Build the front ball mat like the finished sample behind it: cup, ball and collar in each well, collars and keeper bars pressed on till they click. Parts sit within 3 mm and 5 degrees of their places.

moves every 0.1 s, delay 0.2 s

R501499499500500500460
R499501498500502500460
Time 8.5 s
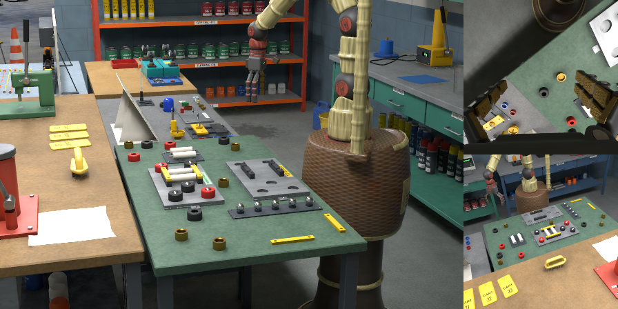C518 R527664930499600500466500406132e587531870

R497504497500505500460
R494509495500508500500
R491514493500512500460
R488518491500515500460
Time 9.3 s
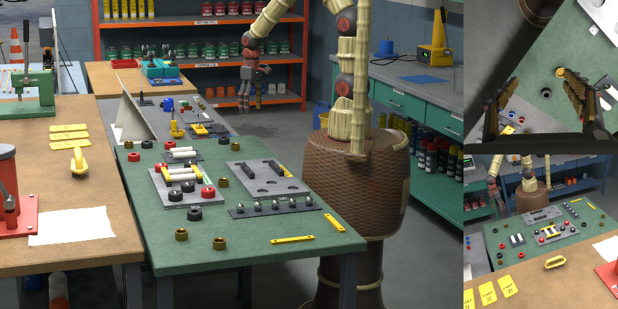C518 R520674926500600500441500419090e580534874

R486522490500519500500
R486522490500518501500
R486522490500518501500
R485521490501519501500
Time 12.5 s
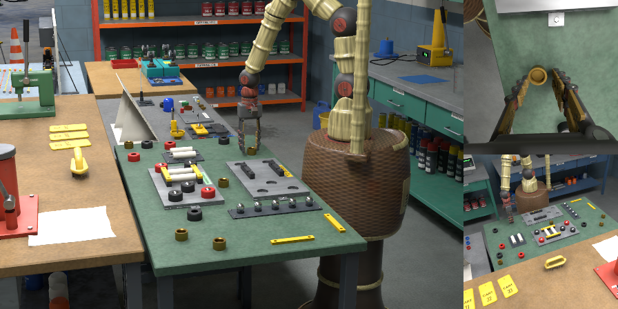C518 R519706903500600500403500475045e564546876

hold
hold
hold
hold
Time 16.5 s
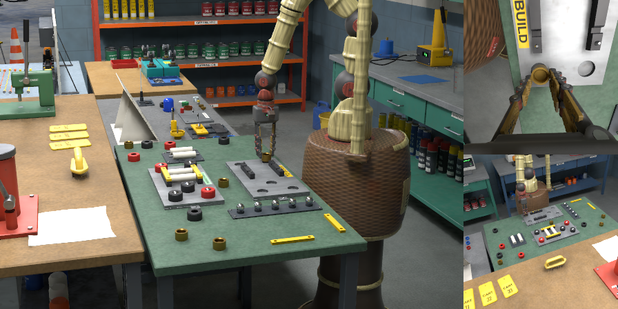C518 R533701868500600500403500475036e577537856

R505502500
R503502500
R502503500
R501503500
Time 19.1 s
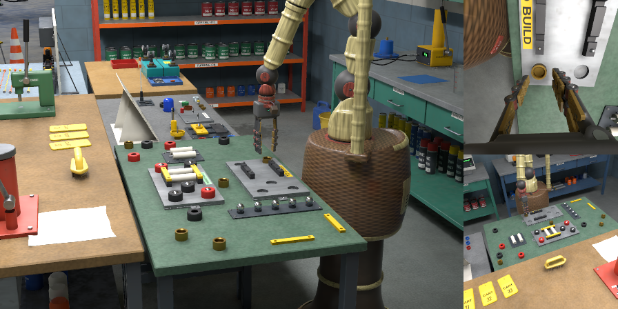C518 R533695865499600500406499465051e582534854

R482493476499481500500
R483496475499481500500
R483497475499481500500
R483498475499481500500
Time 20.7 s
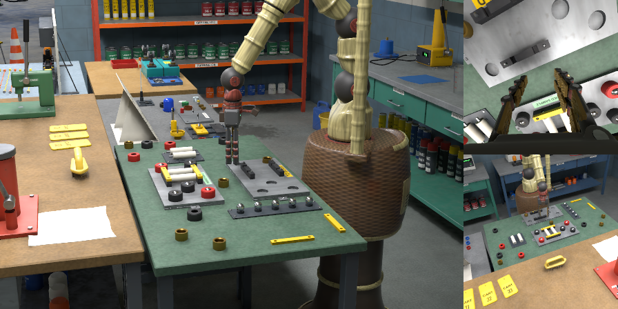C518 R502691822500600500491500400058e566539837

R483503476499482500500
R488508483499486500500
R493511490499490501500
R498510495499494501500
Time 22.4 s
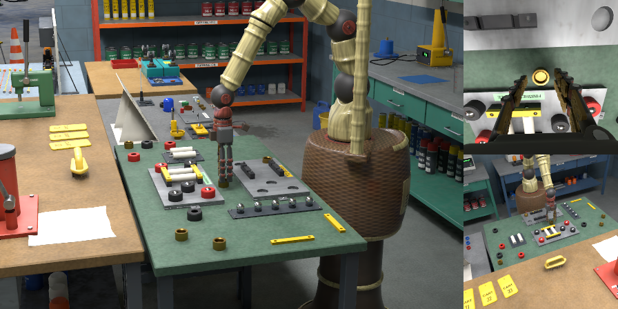C518 R494703808500600500525500403058e553548828

hold
hold
R502498501
R502498501500500500478
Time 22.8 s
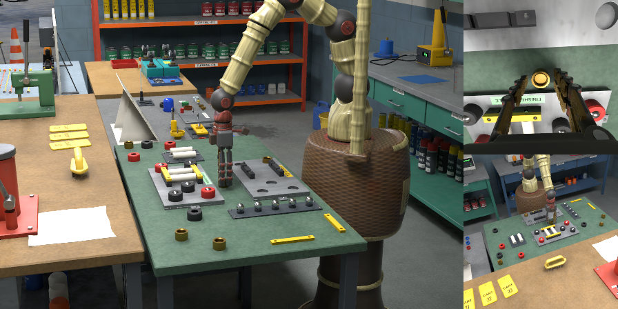C518 R494706808500600500525500403054e551550827

R501498501
hold
hold
hold
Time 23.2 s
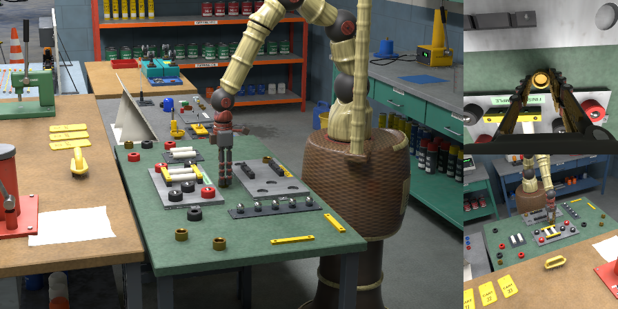C518 R494706808500600500525500403037e551550827

hold
R501498500500500500490
hold
hold
hold
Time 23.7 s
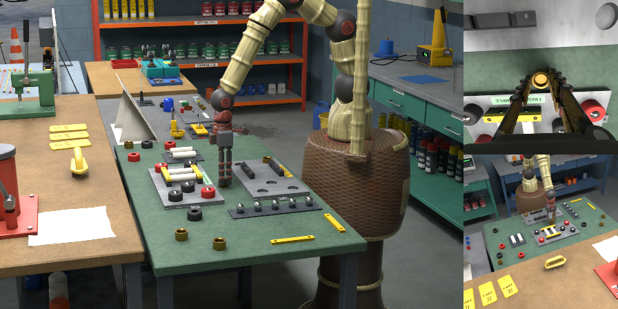C518 R494706808500600500525500403036e551550827

hold
hold
R501490501
R502480501
R503473500500504501500
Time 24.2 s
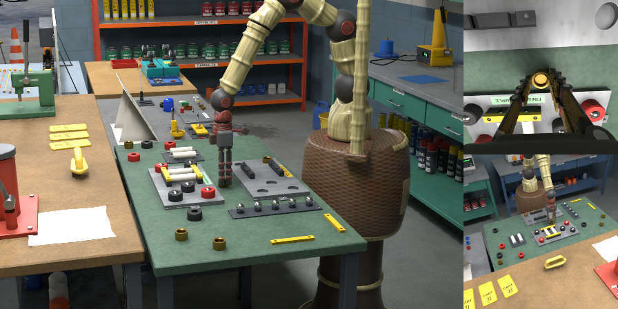C518 R494706808500600500525500403036e551550827

R506471500500510500500
R513474498500515500500
R518478496500518500500
R525485495500519500500
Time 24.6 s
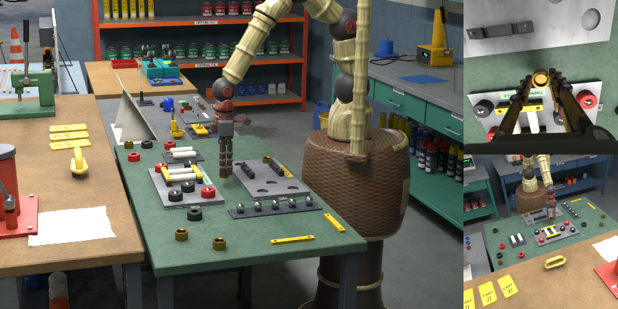C518 R495695808499600500515500401036e557545829

R527488494500519500500
R529492494500519499500
R528494494500519499500
R529497494500519500500
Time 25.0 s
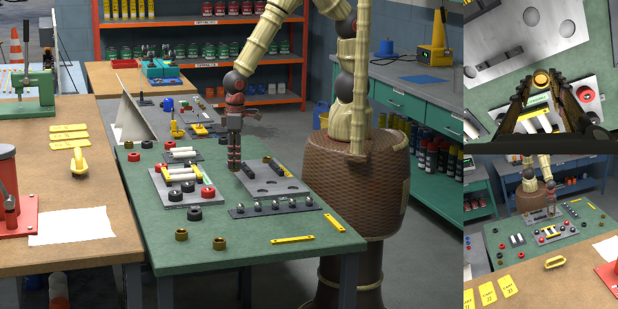C518 R506690805499600500487500401036e567539830

R529498494500519500500
R530498494499519500500
R529498495499520500500
R529498495500520499500
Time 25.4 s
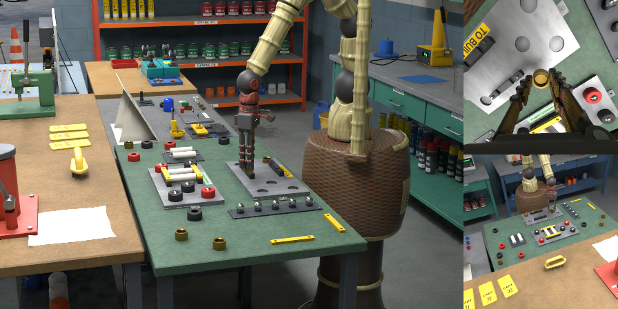C518 R516689803499600501463500407036e574536830

R529498494500519499500
R529498493500519500500
R530499494500519500500
R529499494499519500500
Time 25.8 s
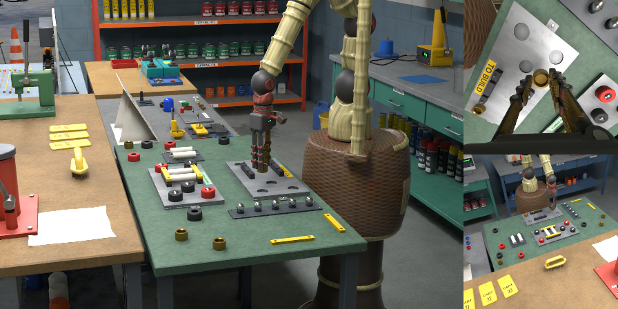C518 R529689800500600501436500424036e581534830

R529500494499519500500
R529501494500520500500
R529503494500520499500
R528506494499519499500
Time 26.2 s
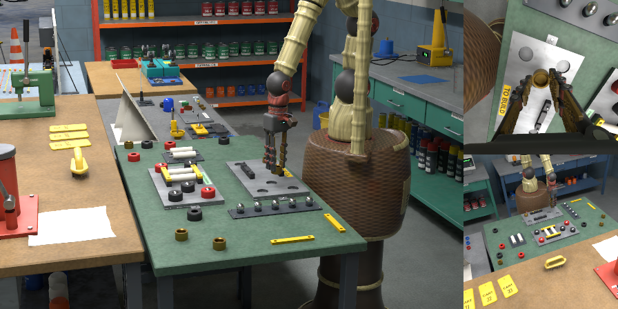C518 R542690797499600500417499445036e588533831

R525509495499518500500
R517514498500514500500
R509518499500509500500
R503516500
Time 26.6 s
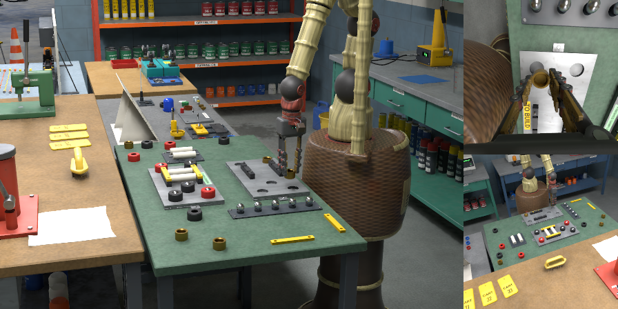C518 R552693795499600500405499469036e592533830

R501510500
R501504501499501500500
hold
R502499501500500500500
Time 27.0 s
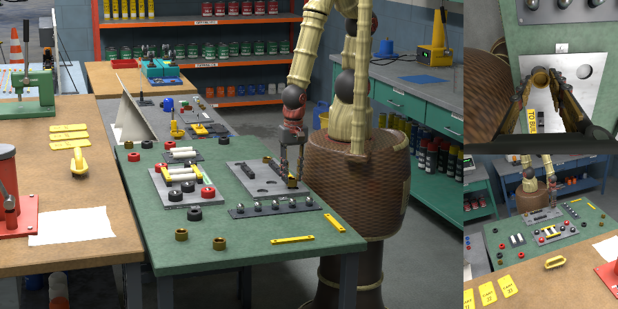C518 R553700794500600500403500475036e587536825

hold
hold
hold
R503498500
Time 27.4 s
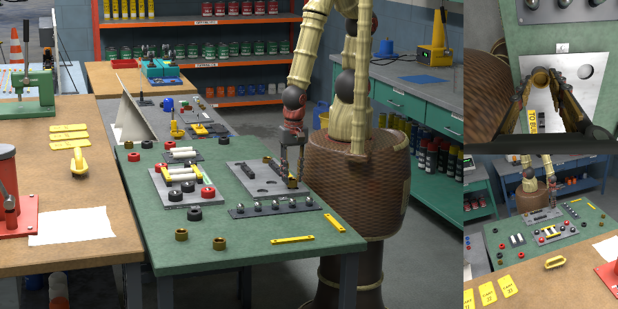C518 R553700794500600500403500475036e587537825

R505497499
hold
R503498500
hold
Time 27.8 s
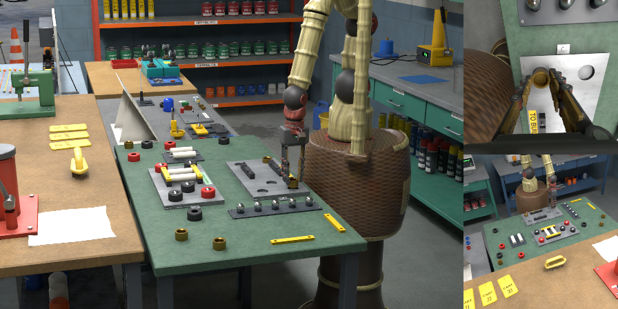C518 R554700794500600500403500475036e587536825

hold
hold
R501500501
R501502501
R501503500
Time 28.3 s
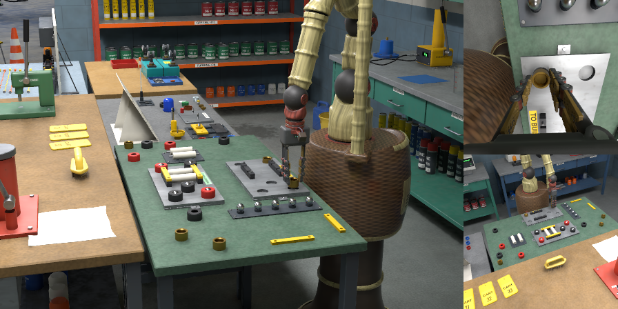C518 R555700794500600500403500475036e587536825

R501503500
R501503500
R501504501
R501504501
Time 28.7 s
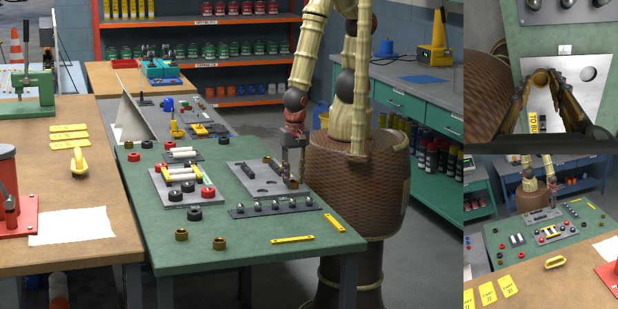C518 R555702794500600500403500475036e586537823

R502503501
hold
hold
R501499501
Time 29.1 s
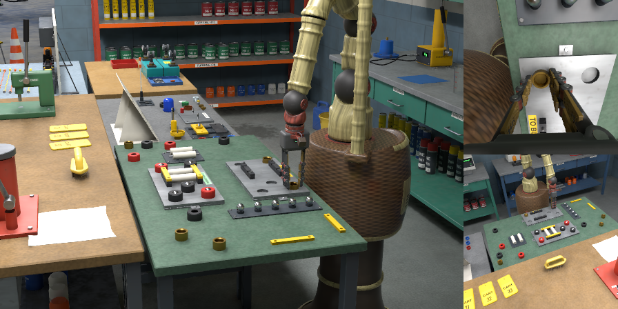C518 R555704794500600500403500475036e584539822

hold
hold
R501500501
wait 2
R501498500
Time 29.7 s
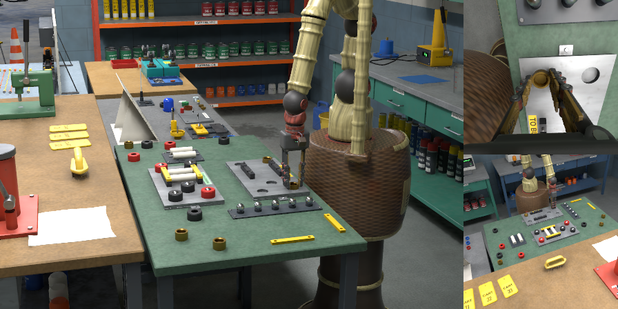C518 R555704794500600500403500475036e584539822

hold
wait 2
R501499501500500500513
hold
hold
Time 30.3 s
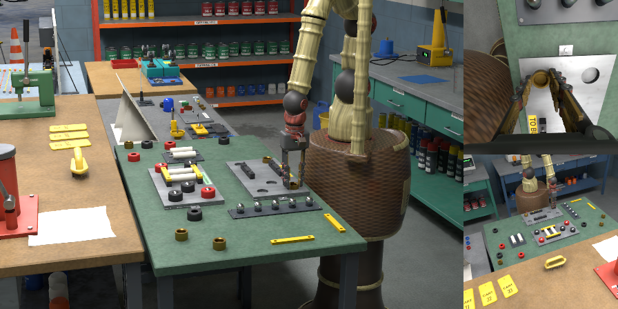C518 R555704794500600500403500475036e584539822

hold
hold
hold
hold
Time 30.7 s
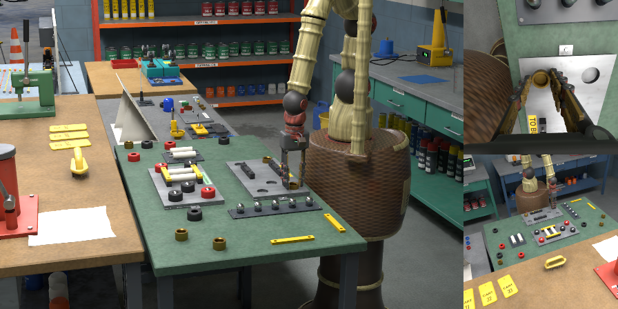C518 R554704794500600500403500475041e584539822

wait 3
R502498500
R502497500
hold
hold
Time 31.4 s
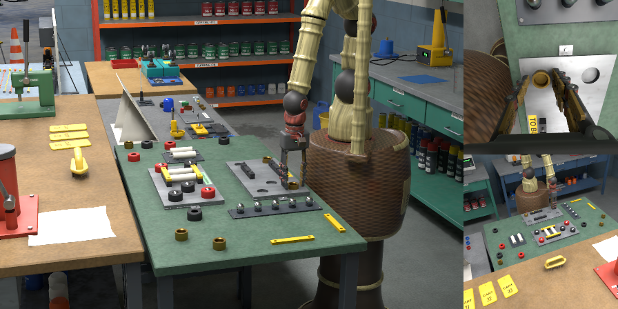C518 R555704794500600500403500475049e584539822

R501499501
hold
R501493501
R501485500500500500509
R498476495
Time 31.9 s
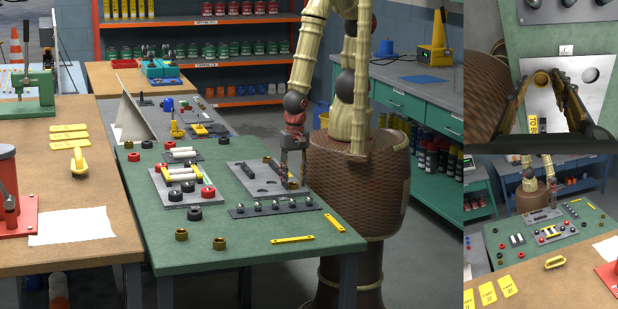C518 R555704794500600500403500475049e584539822

R493470487
R485474474
R477483462
R472492454
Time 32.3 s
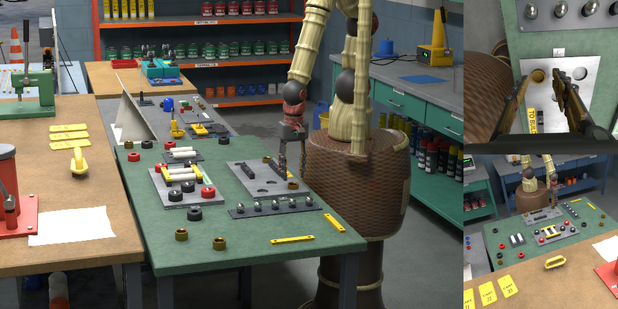C518 R552694790500600500403500475053e590535826

R472496453
R473498454
R474498455499500501500
R473497454
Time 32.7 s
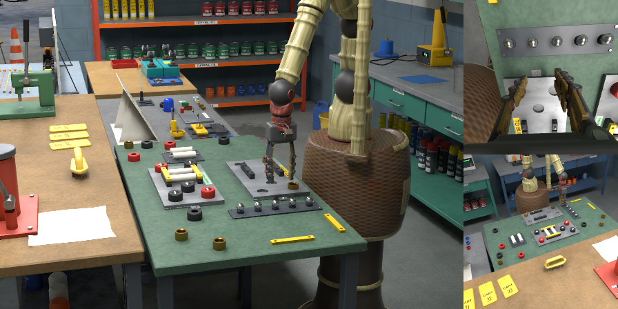C518 R542691773501600501403501475058e584537817

R473498454
R473498454
R473499454
R473498454
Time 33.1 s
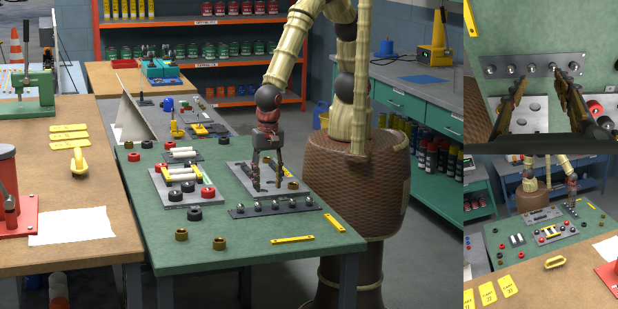C518 R529691751500600501403501475058e575543805

R473498454
R473498454
R473498454
R472498454
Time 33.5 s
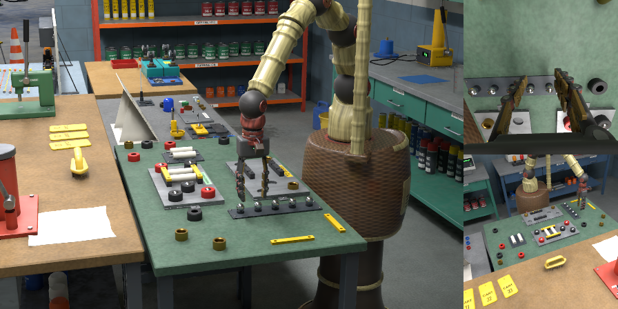C518 R517691730501600501403501475058e567551794

R473498454
R473498455
R473498454
R473500454
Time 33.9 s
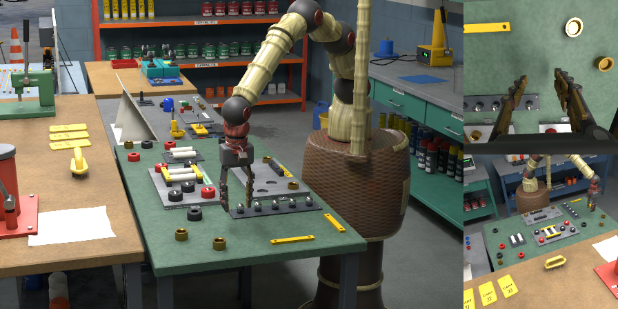C518 R505691710501600501403501475058e560563782

R473502454
R478507463
R486512475
R494512488
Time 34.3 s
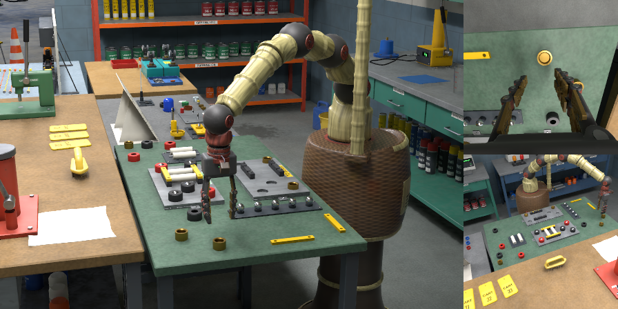C518 R493692690501600501403501475058e552579770

R499508496
R501504501
hold
hold
